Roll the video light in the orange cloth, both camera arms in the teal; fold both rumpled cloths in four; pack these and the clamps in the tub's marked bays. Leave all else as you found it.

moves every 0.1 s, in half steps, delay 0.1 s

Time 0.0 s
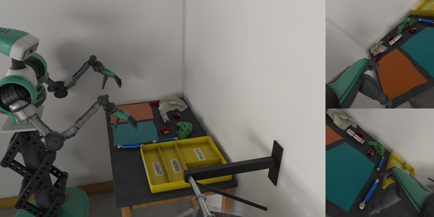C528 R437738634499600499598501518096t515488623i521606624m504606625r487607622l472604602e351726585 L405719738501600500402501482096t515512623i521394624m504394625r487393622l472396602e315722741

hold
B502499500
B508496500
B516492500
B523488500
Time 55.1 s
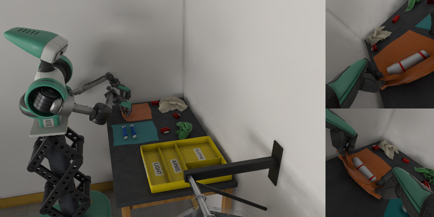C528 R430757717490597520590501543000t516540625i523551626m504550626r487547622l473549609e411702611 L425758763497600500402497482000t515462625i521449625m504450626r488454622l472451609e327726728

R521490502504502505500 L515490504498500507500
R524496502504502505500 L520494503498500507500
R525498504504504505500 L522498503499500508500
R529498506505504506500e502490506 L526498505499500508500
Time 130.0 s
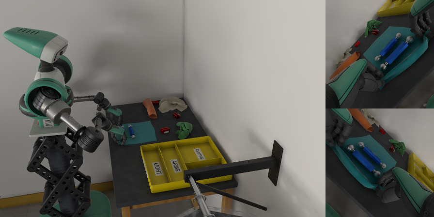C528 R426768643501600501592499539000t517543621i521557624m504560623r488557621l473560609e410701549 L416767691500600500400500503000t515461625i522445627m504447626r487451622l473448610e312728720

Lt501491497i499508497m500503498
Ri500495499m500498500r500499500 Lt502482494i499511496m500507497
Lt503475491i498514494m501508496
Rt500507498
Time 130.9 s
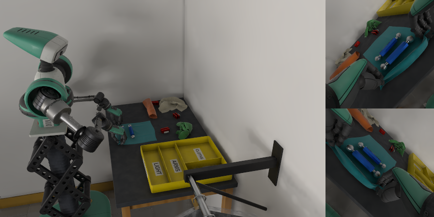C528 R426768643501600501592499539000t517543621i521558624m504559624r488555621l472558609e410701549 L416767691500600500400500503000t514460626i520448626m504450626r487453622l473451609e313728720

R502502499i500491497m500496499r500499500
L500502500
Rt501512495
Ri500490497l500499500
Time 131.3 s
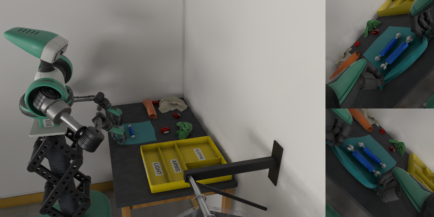C528 R426768643500600500592500539000t517543622i521557625m504558624r488554621l472556609e410701549 L416767691500600500400500503000t514460626i520448626m503450627r487453622l473451609e313728720

hold
R499502498t500513495m500496499r500499500
hold
Ri499490496l500499500
R500502500t500514494m500495498r500499500 L501500502
R502498499498500501500i499489496 L501496502
R504492499498502504500 L504492502500500503500
R507486500496502505500 L507488502499500506500
R511484502496500505500 L510484503500500507500
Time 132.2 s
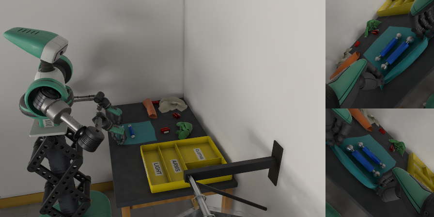C528 R427767642499600500592501538000t517543622i521558625m503557625r488553621l472555609e410701549 L417766691499600500400499503000t514460626i520448626m503450627r487453622l473451609e313728720

R513484500498500507500 L512484503500498507500
R513484500496500508500 L512484503500498507500
R514486502496500508500m501496498 L512486503500498507500
R515488504496500508500 L515488504500500510500
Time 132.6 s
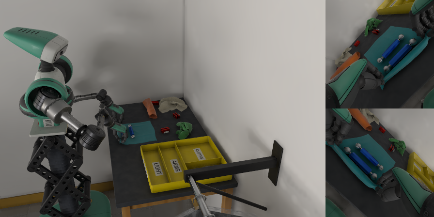C528 R429764642495600497592506538000t517543622i521558625m503557624r488553621l472555609e412699549 L419763692494600500400494502000t514460626i520448626m503450627r487453622l473451609e319729721

R517490502496502511500 L517490502500500510500
R517490502496502511500 L518490504500498510500
R520490503496502511500 L518488504501498512500
R521490504494502509500 L520490503500498513500
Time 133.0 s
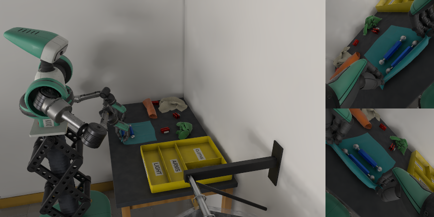C528 R432762643488599495592514537000t517543622i521558625m504556624r488553621l472555609e414697551 L422761693487599500401487501000t514460626i520448626m503450627r487453622l473451609e326731720

R521492504496500511500 L520492503498500511500
R521494504496500511500 L521494504498500511500
R521498502496502511500 L521494504501498512500
R520498503496502511500 L520496503501498512500
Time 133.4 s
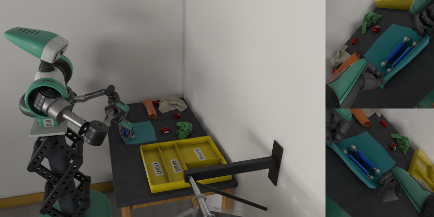C528 R435760644480598492591522536000t517543622i521558625m504556624r488553621l472555609e416696554 L425760693479598500402479501000t514460626i520448626m503450627r487453622l473451609e335731720

R521500504496500511500 L520500503500498513500
R521500504496500511500 L519500506498500511500
R520500503496502511500 L519500506498500511500
R520500503496502511500 L520500503500498513500
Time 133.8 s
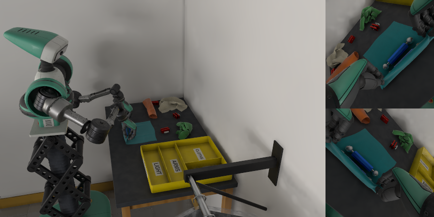C528 R439760644472595489589530534000t517543622i521558625m504556624r488553621l472555609e417695557 L429759694471596499404471500000t514460626i520447626m503450627r487453622l473451609e343731719

R521500504496502511500e512490519 L520500503500498513500
R521500504496502511500 L520500503501498512500
R521500504496500511500 L521500504500500510500
R521500502496500511500 L521498504500500510500
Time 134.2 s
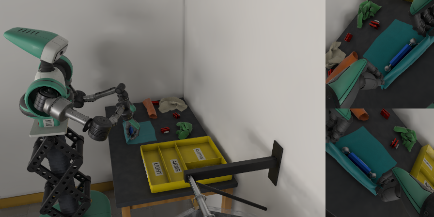C528 R443760645465593487587538532000t517543622i521558625m504556624r488553621l472555609e420694561 L433760695462593499407462499000t514460626i520448626m503450627r487453622l473451609e351730717

R520502503497502510500 L518498504498498511500
R517502502496502508500 L517500502500498510500
R512500503498500507500 L514500502500500507500
R510500503498500504500 L510500503501500504500
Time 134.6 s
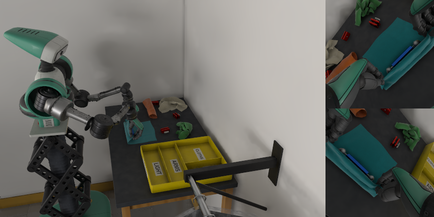C528 R447760646458589484584545530000t517543622i521558625m504556624r488553621l472555609e421693564 L437759695455589498411455498000t514460626i520448626m503450627r487453622l473451609e358729716

R506500501 L504500502500500503500
R502500499498500501500
hold
hold
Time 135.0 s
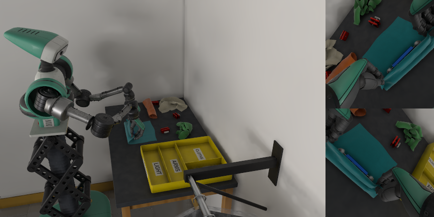C528 R448760646456588483583547530000t517543622i521557625m504556624r488553621l472555609e421693566 L438760696453588499412453498000t514460626i520448626m503450627r487453622l473451609e360728716

hold
R506500501t500511496i499491497m500498499r500502500l500501500 L504500502t503477491i500514494m501506496r500498500l499498501
R510502500t499499500i499499499m500503500r499507501l500507501 L510502503t502493496i501502498m501496498r500489501l498492501
R513502500t498487502i500507500m500509501r500509500l500509500 L512502503t501509499i500489500m500484501r500485500l499483501
R511504502t498483502i500510500m500510501r500509500l500511500 L512504503t500515499i499487499m500484500r500484500l500485500
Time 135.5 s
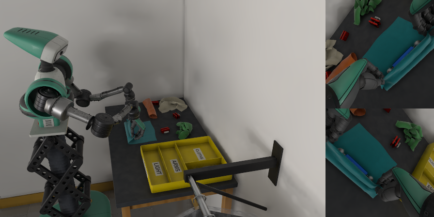C528 R449760646456588483583548530000t517543622i521558625m504557624r488555622l472557609e421693567 L439760696453588499412453498000t515459625i522447626m504449626r487450622l472448610e361728716

R512506503t499485502r500509500l501508500 L512504503t500517499i499485499m500487499r500489499
R511506504l500506500 L511506502t500509500i500493500m500495499l501494499
R512506503t500498500 L511506502t500503500r500497500
R512506503 L511508502m500501500
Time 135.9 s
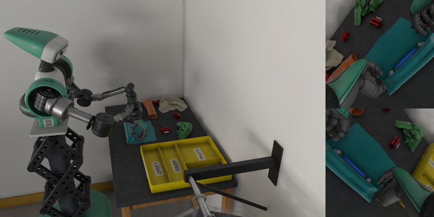C528 R451762646455588483583548530026t515526624i521567625m504567625r487567622l473568610e421694568 L441761697453588499412453498027t515474624i521432625m504432625r487433622l472433609e363727715

R514508502 L514506502t500499500i500501500m500501500
R514508502 L517506502
R517506502 L518506504
R518504504 L518506504
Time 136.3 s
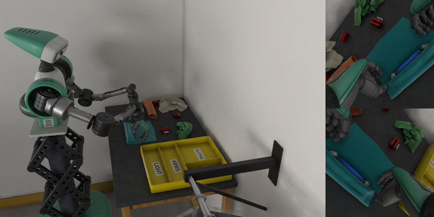C528 R454763647455588483583548530026t515527624i521568625m504567626r487568622l472570609e421694570 L444762697453588499412453498026t515474624i521433626m504433625r487432622l473430609e365726715

R521504504 L520504503
R521504504 L520502503
R521504504 L521504504
R521502504 L521502504
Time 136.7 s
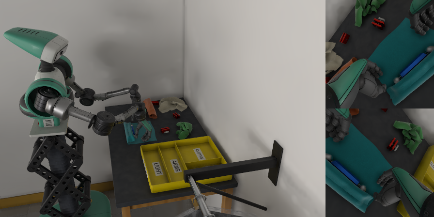C528 R458764648455588483583548530026t515527624i521568625m504567626r487568622l472570609e422694573 L448763698453588499412453498026t515474624i521433626m504433625r487432622l473430609e368725714

R521500504 L521500504
R522498503 L521498504
R521494504 L521496504
R521490504 L520490503
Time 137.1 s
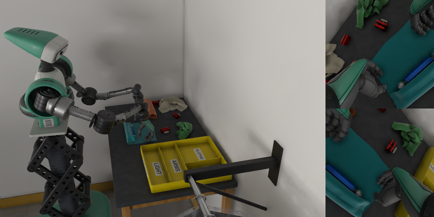C528 R462764649455588483583548530026t515527624i521568625m504567626r487568622l472570609e422694576 L452764699453588499412453498026t515474624i521433626m504433625r487432622l473430609e372723713

R518482504 L517480502
R515472504 L514472502
R511460502 L512460503
R508456501 L511456502
